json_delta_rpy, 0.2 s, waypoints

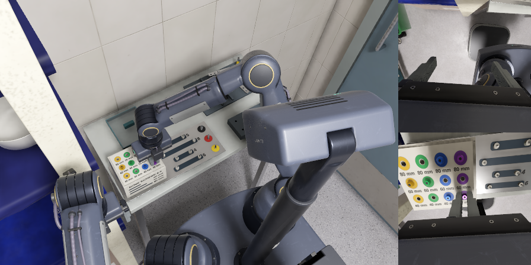R 376 96 965, 0 0 -100, 0 -100 0, 9. L 191 313 1123, 0 0 -100, 0 -100 0, 110. Base. Camera -126 276 1944, 45 -31 -84, -52 -85 4

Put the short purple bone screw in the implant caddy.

{"right": {"position": {"x": -0.5, "y": 0.3, "z": -1.6}, "rotation": {"roll": 0.0, "pitch": 0.0, "yaw": 0.1}, "grip": 0.18}, "left": {"position": {"x": 0.1, "y": 0.2, "z": 0.0}, "rotation": {"roll": 0.1, "pitch": -0.1, "yaw": 0.0}}}
